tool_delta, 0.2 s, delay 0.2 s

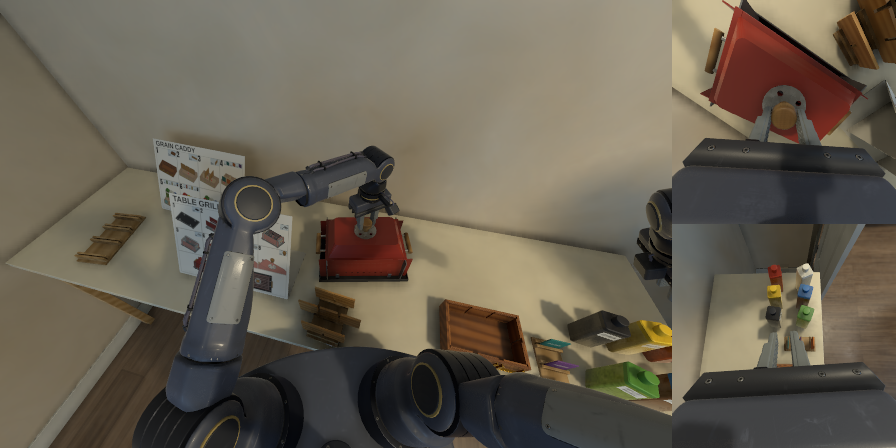R 587 393 176, 61 79 -10, -15 0 -99, 17. L 94 573 472, 0 100 1, -90 0 -43, 34. Base. Camera 790, 0 77 63, 100 0 0

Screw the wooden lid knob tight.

R500500500 L500500501501500598466 B500500500
